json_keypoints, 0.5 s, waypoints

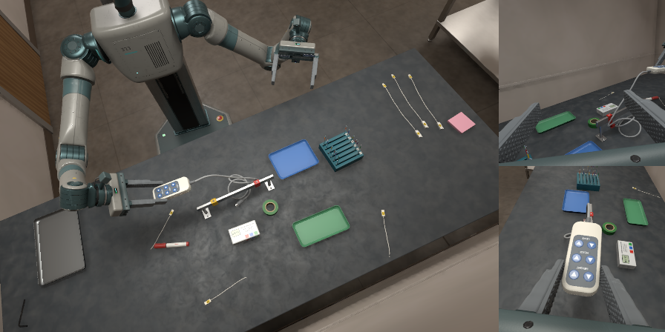R 719 -51 240, -4 76 -65, 100 5 0, 55. L 482 500 298, 90 -44 -7, -44 -90 5, 128. Base. Camera 1170 225 1194, -42 3 -90, 28 95 -10
{"right": {"points": [723.3, -141.7, 318.4, 681.3, -52.8, 240.0, 756.1, -49.3, 239.7]}, "left": {"points": [374.8, 553.2, 306.2, 450.0, 434.0, 301.4, 514.5, 567.0, 294.0]}, "base": [0.0, 0.0, 0.000]}

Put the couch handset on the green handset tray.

{"right": {"points": [706.8, -104.9, 441.5, 671.6, -14.0, 365.0, 733.1, -11.2, 364.9]}, "left": {"points": [374.7, 553.0, 306.1, 449.8, 433.9, 301.3, 514.5, 566.8, 294.1]}}
